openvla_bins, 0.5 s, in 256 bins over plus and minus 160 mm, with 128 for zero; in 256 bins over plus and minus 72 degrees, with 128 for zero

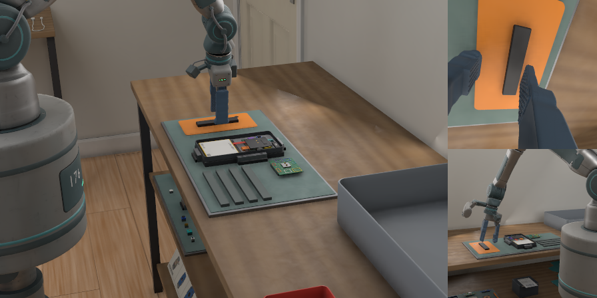R -17 -106 1937, -2 79 61, -18 -61 78, 52. Base. Camera 706, -4 -92 -39

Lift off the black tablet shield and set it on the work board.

166 144 74 125 179 160 157 128 128 128
